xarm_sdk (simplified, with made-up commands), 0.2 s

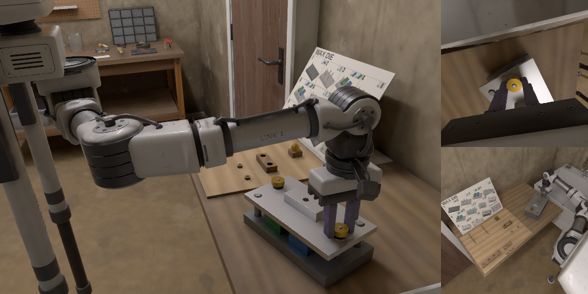R 662 -437 96, 0 0 -100, -100 6 0, 30. Base. Camera 304 -868 519, 28 86 -43, 94 -33 -5
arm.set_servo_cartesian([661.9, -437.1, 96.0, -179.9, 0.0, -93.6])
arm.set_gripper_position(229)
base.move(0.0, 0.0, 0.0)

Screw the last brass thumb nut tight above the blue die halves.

arm.set_servo_cartesian([661.2, -437.8, 96.0, -179.9, 0.0, -121.6])
arm.set_gripper_position(1)
base.move(0.1, 0.0, 0.0)
